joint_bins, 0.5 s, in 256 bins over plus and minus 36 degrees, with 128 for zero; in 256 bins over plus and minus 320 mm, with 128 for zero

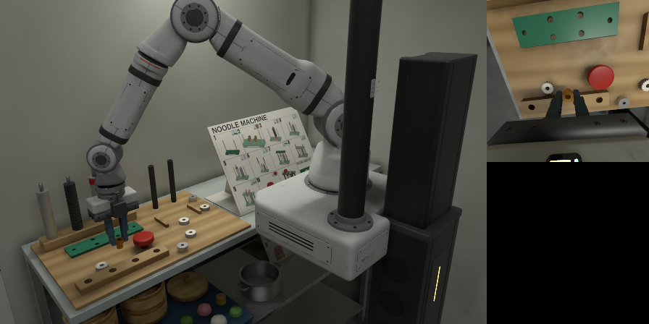R joints -52 49 99 0 32 55, 399 441 77, 0 0 -100, -4 -100 0, 21. Torso joints 589. Base. Camera -465 773 594, 70 -62 -35, -67 -74 -3

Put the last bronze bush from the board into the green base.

156 86 176 126 123 98 1 128 128 128 128
